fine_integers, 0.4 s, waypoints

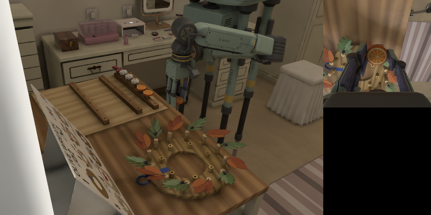R 569 174 156, 0 -1 -100, -98 21 0, 41. Base. Camera 1293 723 672, -65 -55 -52, -67 74 5
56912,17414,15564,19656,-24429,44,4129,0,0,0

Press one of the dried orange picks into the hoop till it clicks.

61042,27617,14602,19066,-25001,-98,3178,-16,-10,0
